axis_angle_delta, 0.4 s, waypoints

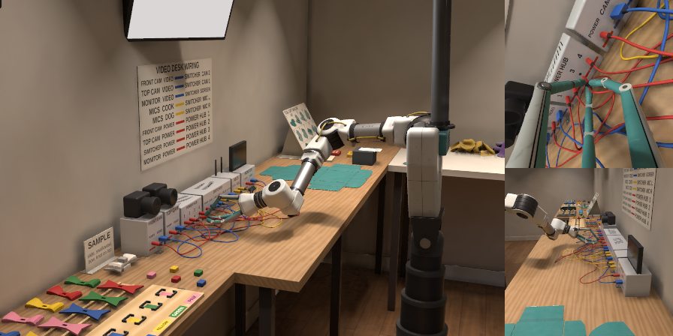R 768 -24 39, 91 0 -41, -41 0 -91, 6, tips 0 -14 200, 7 3 200, -5 3 200. Base. Camera -151 1937 717, 35 -91 -22, -93 -36 0

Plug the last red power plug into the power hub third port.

position: 0.9 0.0 0.2; rotation: 0.03 -0.92 -0.40 0.4; gripper: 0.0; thumb: 0.0 0.7 -0.2; index: -0.6 -0.5 -0.2; middle: 0.6 -0.4 -0.2
base: 0.0 0.0 0.0
